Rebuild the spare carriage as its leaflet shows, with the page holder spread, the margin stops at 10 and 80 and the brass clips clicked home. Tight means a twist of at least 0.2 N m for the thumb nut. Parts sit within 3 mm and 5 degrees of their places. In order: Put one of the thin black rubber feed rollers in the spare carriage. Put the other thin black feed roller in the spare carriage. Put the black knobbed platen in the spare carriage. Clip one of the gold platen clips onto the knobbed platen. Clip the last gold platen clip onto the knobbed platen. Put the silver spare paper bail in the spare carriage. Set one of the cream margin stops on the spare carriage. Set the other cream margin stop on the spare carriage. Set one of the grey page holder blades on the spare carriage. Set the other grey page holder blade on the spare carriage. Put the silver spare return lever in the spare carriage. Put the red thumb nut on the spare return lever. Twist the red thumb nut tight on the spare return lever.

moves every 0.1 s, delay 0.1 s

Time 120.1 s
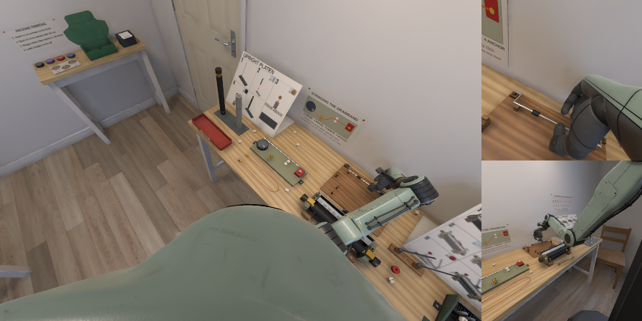C557 R650685341485598516577501564009t522536629i524574631m508553590r487548579e560642273

Rt500498500i500499500m500499500r500500501
Rt500501500m500500501
R500500501t500503501m500500501r500500501
Rt500503500
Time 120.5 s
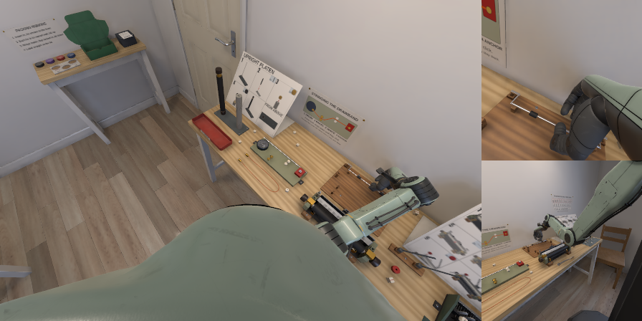C557 R650685341487598516577500564007t522537629i524573630m508552590r487548580e560642273

R500506500t500505498i501495498m500500497r500500498
R500517501t500501500i500501500m500500499r500500499
R501522501i500501500
R501519501t500499501r500500501
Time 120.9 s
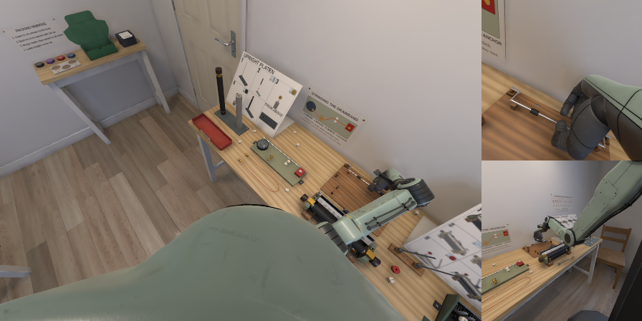C557 R650691342486598516577500564004t522539628i524573630m508552589r487548579e560642273

R500512500501500500500m500500501
hold
R499501499500500500500
hold
